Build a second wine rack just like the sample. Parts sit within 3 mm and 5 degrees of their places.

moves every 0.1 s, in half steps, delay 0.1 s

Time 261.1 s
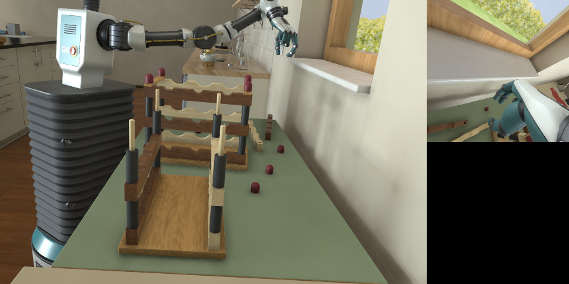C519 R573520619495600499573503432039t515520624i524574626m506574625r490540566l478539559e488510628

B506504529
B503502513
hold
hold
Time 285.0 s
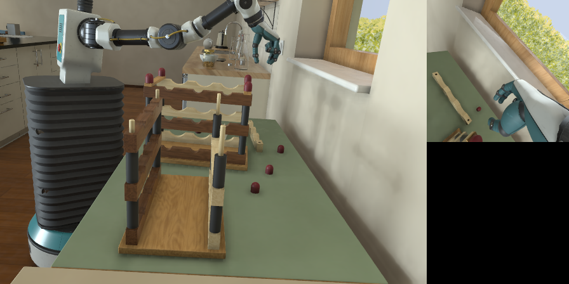C519 R547525573499600500594501535039t515520624i523574625m507574625r490540566l479539559e460511591

hold
hold
hold
hold
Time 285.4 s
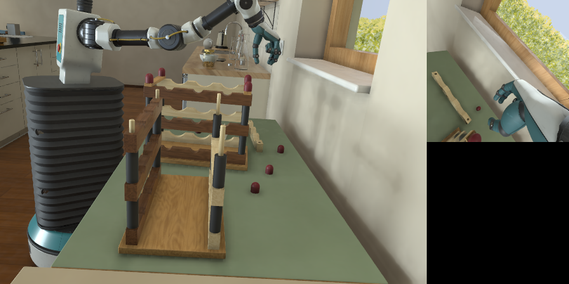C519 R547526572499600501594501535039t515520624i523574625m507574625r490540566l479539559e460511591

hold
R502516511500502500500
R510536524498506501500
R519562544499510503500
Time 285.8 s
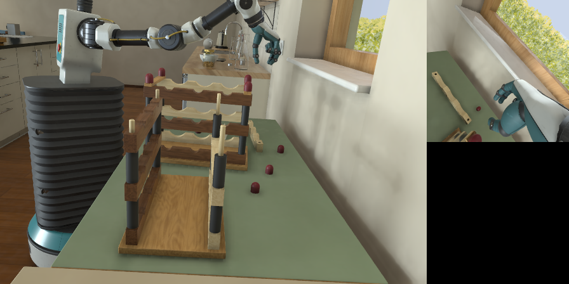C519 R547526572499600501594500534039t515520624i523574625m507574625r490540566l479539559e460512591

R525578555499512503500
R526588564499514503500
R523592566498516501500
R515592565498516501500
